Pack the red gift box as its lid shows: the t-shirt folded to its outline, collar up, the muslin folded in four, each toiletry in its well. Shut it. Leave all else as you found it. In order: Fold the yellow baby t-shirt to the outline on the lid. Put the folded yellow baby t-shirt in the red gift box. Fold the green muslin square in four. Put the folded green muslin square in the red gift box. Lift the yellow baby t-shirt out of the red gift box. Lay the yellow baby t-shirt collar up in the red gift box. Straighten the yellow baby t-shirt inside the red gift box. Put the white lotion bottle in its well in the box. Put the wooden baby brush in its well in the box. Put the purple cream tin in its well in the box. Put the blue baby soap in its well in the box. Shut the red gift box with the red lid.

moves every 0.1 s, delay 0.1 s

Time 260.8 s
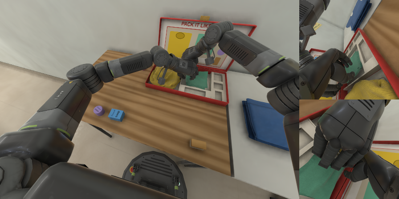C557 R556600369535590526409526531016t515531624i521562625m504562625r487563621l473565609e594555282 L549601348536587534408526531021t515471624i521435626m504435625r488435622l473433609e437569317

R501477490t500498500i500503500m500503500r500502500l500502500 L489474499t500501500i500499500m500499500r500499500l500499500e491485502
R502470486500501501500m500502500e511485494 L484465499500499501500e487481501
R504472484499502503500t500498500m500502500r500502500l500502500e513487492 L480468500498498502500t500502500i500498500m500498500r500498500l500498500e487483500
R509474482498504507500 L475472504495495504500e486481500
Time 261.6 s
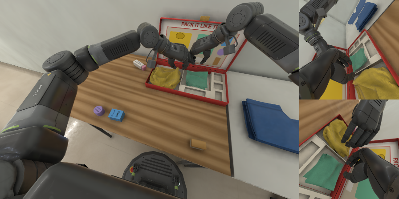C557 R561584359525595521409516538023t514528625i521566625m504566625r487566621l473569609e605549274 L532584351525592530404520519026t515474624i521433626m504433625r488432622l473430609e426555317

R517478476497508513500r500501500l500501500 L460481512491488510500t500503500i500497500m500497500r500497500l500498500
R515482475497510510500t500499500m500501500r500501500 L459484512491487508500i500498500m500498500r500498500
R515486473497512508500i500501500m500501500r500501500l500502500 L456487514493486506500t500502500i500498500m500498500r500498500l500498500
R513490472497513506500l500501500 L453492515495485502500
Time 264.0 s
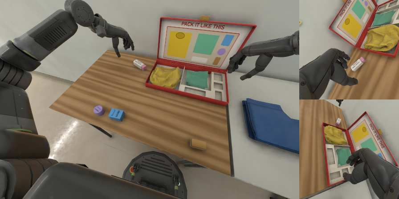C557 R581570320500600499448501586031t515524624i521570625m504570625r487570622l473572609e632547237 L466575374503599514419511442056t515498626i518406627m505448605r488447607l476440605e392547299

Lt500506498l501505470
Lm500500496l500500486
Lr500499495l500500495
Rt500498500i500502500m500499500
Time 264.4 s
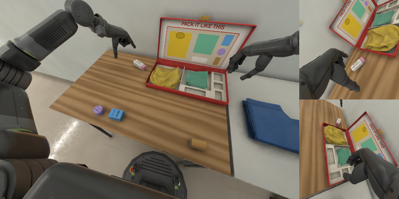C557 R581570320500600499448501586031t515524624i521570625m504570625r487570622l473572609e632547237 L466575374503599514419511442071t515511623i515395624m506456576r490461570l479461562e392547299

Rt500491501i499510502m500492496r501495498l500499500
Rt500479502i497520502m501478478r502479485l503486495
Rt500473500i495529499m502477463r502472467l506471481
Rt500473497i495525496m502484458r502476453l506470463
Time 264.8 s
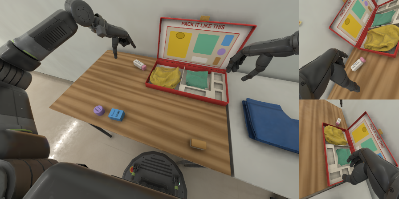C557 R581570320500600499448501586040t515515626i520580627m504560619r488562618l473569609e632547237 L466575374503599514419511442071t515512623i515395624m506456574r490460567l478461560e392547299

Rt500482497m501495472r501490461l502482458
Rr501498481l500495473
Rm500500495l501500489
Ri500501500r500501497l501500495
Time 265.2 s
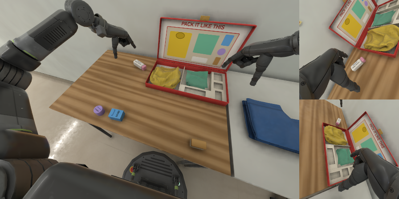C557 R581570320500600499448501586072t515488623i515605623m506544576r490539569l478539564e632547237 L466575374503599514419511442071t515512623i515395624m506456574r490460567l478461560e392547299

hold
Rl500500498
Rl500500499
R498499500t500502501i500498501 L501499499500499500500t500498501i500501501
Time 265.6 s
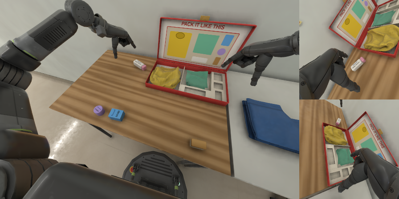C557 R581570320500600499448501586073t515487623i515606623m506544574r490540566l479539560e632547237 L466575374503599514419511442071t515512623i515395624m506456574r490460567l478461560e392547299

R495501505501500500500e498498505 L505500500500498500500
R492503510501501500500t500504501i500496501e497497508 L509501501499497500500t500496501i500503501
R490504513501502501500 L512503501499497499500i500502501
R488505513t500504501 L512503501499496499500t500495501i500505501
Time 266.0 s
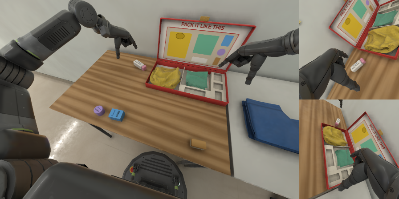C556 R579571323500600500449500586068t515490624i515602625m506544574r490540566l479539560e631547239 L468576374503599513421510439067t515509624i515397625m506456574r490460567l478461560e393547301

R486505514501501501500i500496501 L514503501499496499500t500495502i500507502r500500499l500500499
R486504516502502500500t500508502i500490502m500500499r500500499l500500499 L515502502499495500500t500488502i500513502m500500497r500500497l500500498
R486505516t501501500i500495501m500499500r499500500l500501500 L515503502499495500500t500496500i500503500m500501500r500500499l501500500
R486505517501502500500t501501500i500496500r500500501l500500501 L516503501499495499500t500500499m500500501r500500501
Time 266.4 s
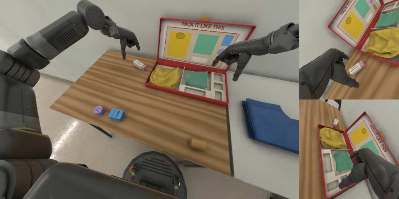C556 R574573330499600502451498587058t515497625i515595626m506544574r490540566l479539559e628547245 L474577375503599511425510434053t515500626i515408627m506456573r490460565l478461559e397547303

R485506518501502501500t500500499i500499499r500500501l500500501 L516504501499495499500t500503498i500497498l500500501
R484506518502502501500t500505499i500498499 L517504501499495499500t500499499i500501499
R484506518502502501500t500508500i500497500 L517504502499495500500t500497500i500503500
R484506519502502500500t500510500i500495500m500501500 L518503502498495499500t500495500i500505500
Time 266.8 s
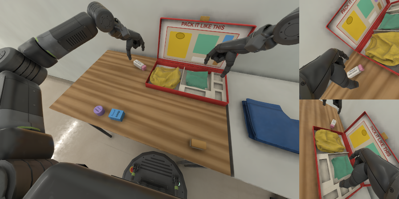C557 R568576337498600503453497588053t515499625i515593625m506543574r490540567l478539560e625548252 L481579376504599510430509429054t515500624i515407625m506456574r490460566l478461560e401547306

R484506519501502500500t500504500i500494500 L518503502498494499500t500495500i500505500e514496508
R484506519501502501500t500505500 L517504502499494499500t500493500i500507500
R483506520502502501500i500495500e486500518 L518504502499494500500
R483506520502502500500t500506500i500495500 L518504502499495500500t500493500i500507500
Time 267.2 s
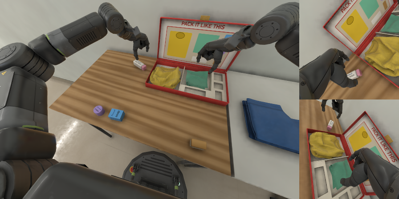C557 R560579347497600505456495590043t515507625i515586625m506544574r490540567l478539560e618549262 L489582377504600507437508423043t515493624i515415626m506456574r490460566l478461560e408546310

R483505519502502500500t500508500i500495500 L518504502499495499500t500491500
R484507519502502501500t500505500i500495500 L517506502499495499500t500490500i500504500
R485508519i500495500 L516507503t500497500i500505500
R486511519t500502500i500495500 L515509503t500498500i500505500
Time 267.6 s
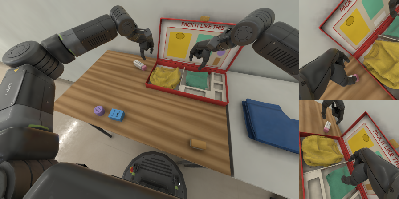C556 R554582354497600507459493591034t515514625i515580625m506544574r490540567l478539560e614550267 L496584378504600506442507419031t515484625i515420625m506456574r490460566l478461560e413546312

R487512518t500502500i500495500 L514510503t500498500i500505500
R488512518t500503500i500495500 L513510503t500497500i500505500
R488511517t500504500i500495500 L513509502t500496500i500505500
R489511516t500504500i500495500 L513509502t500496500i500505500
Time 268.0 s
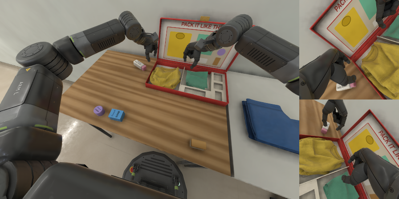C557 R549588362497600507459493591028t515516625i515574625m506544574r490540567l478539560e607552273 L501589380504600506442507419026t515482625i515426626m506456574r490460566l478461560e418548314

R489510515t500505500 L512509502t500495500
R490510515500501500500t499505500i499496500 L511509503t500496500i500503500
R490509514t499505500 L511508502t500497499i500504499
R491509513t500506499i500494499m500500499r500500499l501500499 L510507502t501490498i501511498m500500498r500500498l501500498
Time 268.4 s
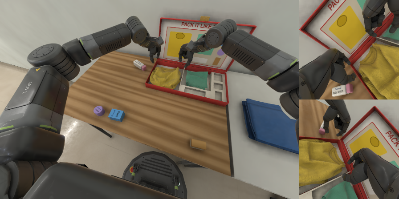C557 R545592369497600506459493591020t515522625i515570625m506544574r490540567l478539560e600554278 L506593382504600506442507419019t515477625i516430626m506456574r490460566l478461560e423550316

R491508512t501516496i502484496m500500497r500500497l501500497 L510506502t500498500i499502500m500501500r500500499l501500500
R492507511t500503499i500497499m500499500r500500499l501500500 L508506502t500495499i500504499m500500499
Rt501509498i501493498m500500499r500500499l500500499 L506503500t501486496i502513496m500500498r500500498l500500498
R499500501t500494502i499508502m500500502r500500502l500500501 L502500499t499501501i499498501m500500501r500500501l500500501
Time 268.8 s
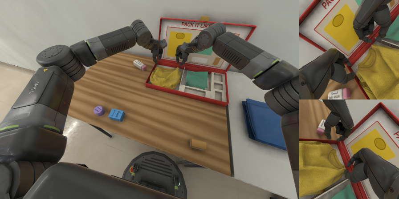C557 R541596374497600506459493591006t515531623i516560623m506543573r490540565l479539559e593556282 L510596383504600506442507419010t516471623i516436624m506457573r490460565l479461559e427552317

Rr500500501l500500501 Ll500500501
Ri499507502 Lm500500502
hold
R500502499 L500501499
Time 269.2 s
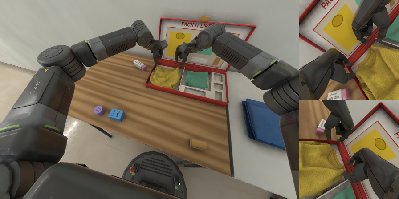C557 R541596375497600507459493591013t515527624i515566625m506544574r490540566l479539560e593556283 L510596383504600506442507419012t515473625i515434626m506457575r490460566l479461560e428552317

R500506499 L500506499
R500510499e499503501 L500510500
R500511500 L500512500t500498500i500501500e503504501
R501512500 L500513500t500501500i500499500
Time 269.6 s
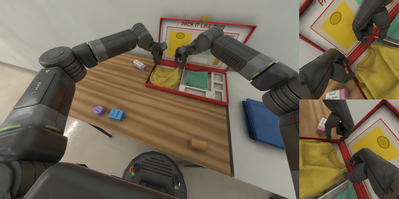C557 R541599375497600506459493591014t515527625i515567625m506544574r490540566l479539560e593557282 L510599383504600506442507419013t515473625i515434626m506456575r490460566l479461560e428553317

R501513500 L501513499500500500500
R501515499 L500515499
R500514500 L501513500
R500512500 L500512500
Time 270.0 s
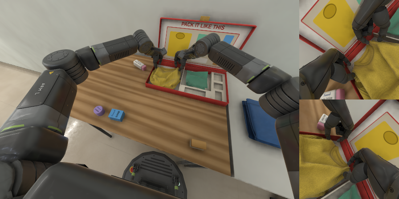C557 R541605375497600506459493591014t515527625i515567625m506544574r490540566l479539560e593560282 L510605383504600506442507419014t514474625i515433626m506456575r490460566l479461560e428555317

R500511499 L500511499
R501507499 L500507499
R501503499
hold
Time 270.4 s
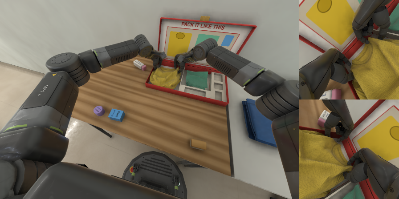C557 R542610375497600506459493591014t515527625i515567625m506544574r490540566l479539560e592562282 L510610383504600506442507419014t514474625i515433626m506456575r490460566l479461560e428558317

hold
hold
Rt499499500
hold
L501499499
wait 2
L500498499
R500500499499500499500 L500499499499500501500
R500502499498499498500 L500502500497500502500
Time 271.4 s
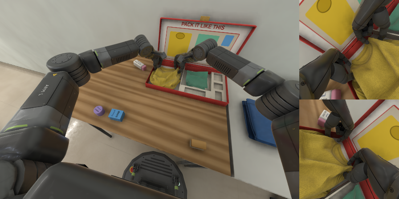C557 R542610375497600506459493591014t515526624i515567625m506544574r490540566l479539560e592563282 L511610383504600505442507419014t514474625i515433626m506456575r490460566l479461560e429558317

R500503499497499498500t499499500 L501504500
R500504499 L500504499
R500504499 L500505499t501500500
L500505499
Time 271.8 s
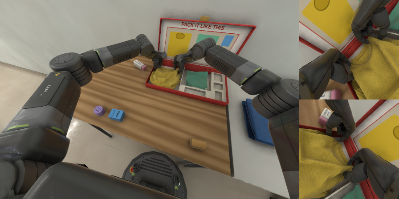C556 R541610376499600503458497591014t514527624i515567625m506544574r490540566l479539560e590562284 L511611384502600503442504419013t514474624i515433626m506456575r490460566l479461560e431558318

Rt500498500 L500504499
Ri500499500 Lt501499500i500501500
Rt501502500i500497499
Rt501507499i501493498m500500498r500500498l500500498 L500503499t502499500
Rt501512498i501489497m500500497r500500497 L500502499
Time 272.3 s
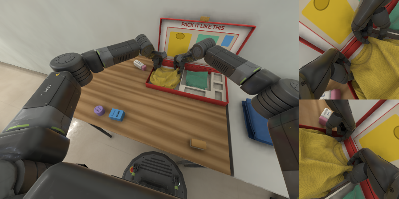C556 R541611376499600503458497591012t515527624i515565625m506544574r490540566l479539560e590562284 L511611384502600503442504419013t514473624i515434626m506456575r490460566l479461560e431558318

R501502500t501512497i501489497m500500497l501500497 Li500501500
Rt502517495i502485495m500500497r500500497l501501497 Lt501497500i500504499
R500501499i502490496m500500497r500500497 Lt501493499i501508498m500500498r500500498l500500499
Ri501491497m500500497l501500498 Lt502486497i502513496m500500497r500500497l500500497
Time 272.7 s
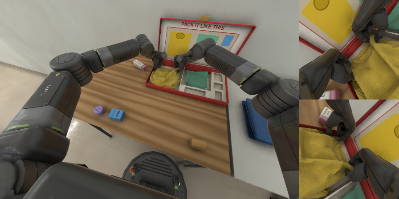C556 R542611376499600503458497591000t516538622i517554622m506544570r490540562l479540556e590563284 L511611384502600503442503419010t515472624i516438625m506457574r490460566l479461560e431558318

R500501499t501509498i501493498m500500497r500500497l500500498 Lt501499500i500499500m500500501r499500500l501500500
R500502499t501507498i501494498m500500497l500500498 Lt501496499i500502500m500500501r499500500l501500500
Rt500504499i500496499m500500497r500501497l500500498 Lt501493498i501506498m500500497r500499498l500499498
Rt500502500i500498500m500500497l500501498 Lt501491498i502510497m500500497r500500497l500500497
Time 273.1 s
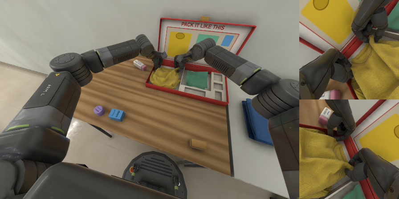C556 R542611376499600503458497591000t516538622i517555623m506544567r490540559l479540554e590563284 L511611384502600503442504419001t516465623i516442624m506457574r490460565l479461559e431558318

Rt500500501i500500501 L500501499t500494498i501506498m500500497r500500497l501500497
Rt500498501i500502501r499502500l500501500 L500501499t500499500i500501500m500500497r500500497l501499498
Rm500500502r500501501l500500501 L500502499t499501501i499499501l501499498
Rt500498501m500500503r500500503l500500503 Lt499503501i499497501m500500497r500499497l500499498
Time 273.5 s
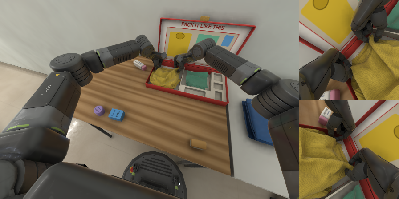C556 R542611376499600503458497591000t515538623i516556624m507544564r490542558l478541552e590563284 L511611384502600503442504419000t516462622i517446623m506456569r490460561l479460555e431559318

Rt500497501i500501501m500500502r500500502l500500502 Li499497501r500499499
Ri499501501m500500502r500500502 Lt499504501r500499500l500500501
Rt500496502i499503501m500500506r500499505l501498505 L499503499t499505502i499495502m500500505r500501504l500501504
Rm500500504r500499503l500499503 Lt500502501i500498501m500500507r500501506l500502506
Rt499495502l500500503 Lt500497500i501504499m500500504r500500503l500501503
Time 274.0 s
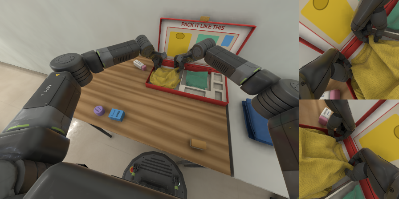C556 R541611376499600503458496591000t515538623i516558625m507544569r490541561l478540555e590563284 L511611384503600503442504419000t516462622i516443624m506456568r490459561l479460555e431559318

Rt500494502m500500502r500500502l500500502 L499503499t500492498i501509497m500500497r500499498l500499498
Rt500495502m500500503 Lt500495499i501507498m500500497r500500497l501499497
R501503499t500499500i500497499 Lt501490497i502510496m500500497r500500497
Rt500505499i501492498m500500499r500500499l501500499 Lm500500497r500500497l501499498
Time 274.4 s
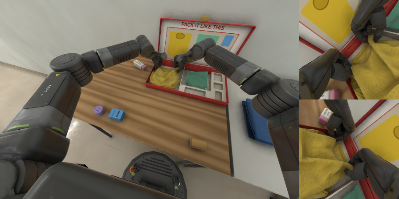C556 R541611376499600504458496591000t515537624i516560625m507544573r490540565l478539559e590563284 L511611384503600503442504419000t516460623i516445624m507456570r490459562l478460556e431559318

Rt501507498i502491498m500500497r500500497l501500497 L500502500t500492497i501509497
Ri501493498 Lt500493498i501507498m500500497r500499497l500500498
R500502499t501512496i502488496m500500497r500500497l501500497 Lt501487495i502514494m500500497l500500498
Rt501513495i502487495m500500497r500500497 Lt501485494i502515493m500500497r500499498
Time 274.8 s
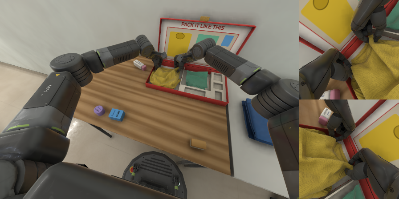C556 R542611376499600503458497591000t516539624i517556625m507544571r490540563l479539557e590563284 L511611384502600503442504419000t516460623i517446624m507456567r490459559l479459554e431559318

Rt502520491i504480491m500500497l500500498 Lt502478490i504522489m500499498l500499498
Rt502521491m500500497r500500497l500500498 Lt503476489i505523488m500499498r499499498
Rt503526488i505475487m500500497l500500498 Lt503475488i505524487
R500503499t503527487i505474486m500500497r500501497l500501498 Li505525487
Rm500500497l500501498 Lt503474488
Rt503527487m500500497 Lr500499500
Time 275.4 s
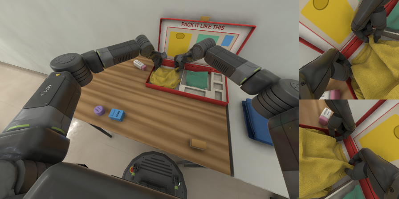C556 R541611376499600503458497591000t516540623i516555625m507544566r491540558l479540553e590563284 L511611384502600503442504419000t516460623i516446624m507455563r490458556l478458551e431559318

R500502499m500501498r499501499l500501499
Ri505473486l500501499 Li505526486
Rt503528487r499501499
Rr500501499l500501499
Rr500502499
R500501499 L500501499
R500497497501501501500r500501500 L500496499
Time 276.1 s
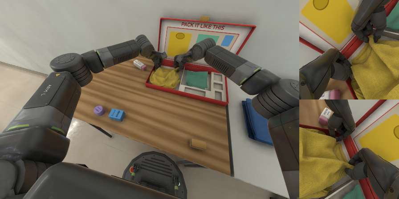C556 R542611376499600503458497591000t516540623i516555625m507545563r490542556l478542551e590563284 L511611384502600503442504419000t516460623i517446624m507455563r490457556l478458551e431559318

R500492495 L500491499
R500487494 L500485499501501500500
R499483492501500501500 L500482498
R499482491502500501500 L499482495502501499500
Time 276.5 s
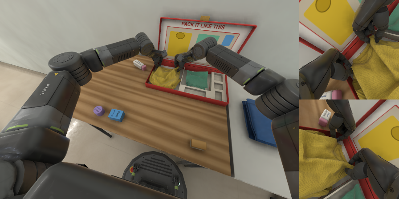C557 R541608374498600504459496591000t516540623i516556625m507545563r490543556l478542551e592561282 L511608383502600503441504419000t516459623i517446624m507455563r490457556l478458551e430557317

R499483490503500501500 L498482492503501498500
R499483489503500501500 L498482490503501498500
R498483488503500502500 L498483489502501498500
R497483487 L497484487502501498500
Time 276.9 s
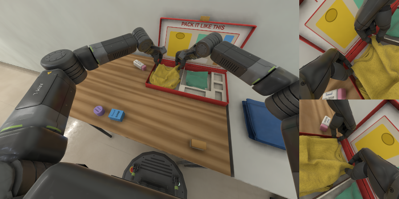C557 R541602371497600508459492591000t516540623i516556625m507545563r490543556l478542551e596559280 L510601381505600506440508420000t516459623i517445624m507455563r490457556l478458551e427555317

R497485485502500501500 L496485485502502499500
R496486484502500501500 L495486484502503499500
R495488483502500501500e510494493 L494488483501503499500e485494495
R495489483 L494489483501503499500
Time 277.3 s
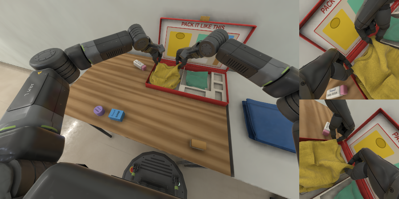C557 R539596365495599511460488591000t516540623i516556625m507545563r490543556l478542551e601558277 L509595376507599509439511422000t516459623i517445624m507455563r490457556l478458551e421553315

R495490482501500501500 L494489483501503499500
R495492482 L494492483500503499500
R494493483 L494494483500504500500
R494494484 L494495484500504500500
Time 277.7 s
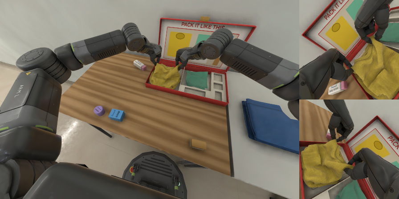C556 R537592359494599513460486591000t516540623i516556625m507545563r490543556l478542551e605556275 L506592370509599510436514425000t516459623i517445624m507455563r490457556l478458551e415552313

R494495484 L495495484500503500500
R495496485 L495495486500503500500
R497496488 L496496488
R498497493 L498497492
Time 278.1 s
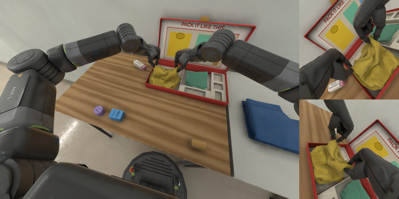C556 R535590353494599513460486591000t516540623i516556625m507545563r490543556l478542551e607555273 L504590364509599510432514428000t516459623i517445624m507455563r490457556l478458551e410551311

L500499496499501500500
R500500498
L500499500500500500500
hold
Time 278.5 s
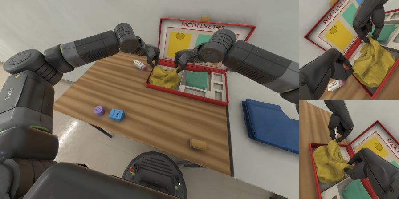C556 R534590351494599513460486591000t516540623i516556625m507545563r490543556l478542551e607555273 L503590362509599509431513429000t516459623i517445624m507455563r490457556l478458551e409551311

hold
R499498495 L499499494500501500500
R496497489500499500500 L497498488500502500500
R494496483501498500500 L494497482500503500500
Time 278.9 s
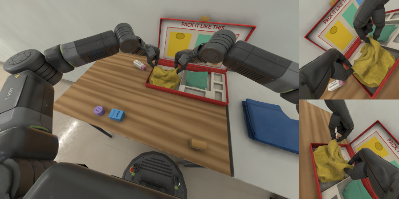C556 R534590351494599512460486591000t516540623i516556625m507545563r490543556l478542551e608555273 L503589361509599510431513429000t516459623i517445624m507455563r490457556l478458551e409551310

R494496480e506497496 L493496480500504500500e488497493
R493497478500498500500e506496495 L493497478500505500500e487497493
R493497477 L493497477501505500500e487498492
R492498476499498500500 L492498476500505500500
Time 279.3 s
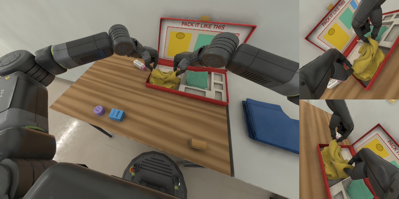C557 R532588343494599513458486590000t516540623i516556625m507545563r490543556l478542551e610554271 L501588354510599509427514433000t516459623i517445624m507455563r490457556l478458551e404550308

R492500475499497499500 L492500475499505500500
R492502474499497499500 L492502475499506501500
R491504474499497499500 L492504474499507502500
R491505474498496499500 L492505474499507502500
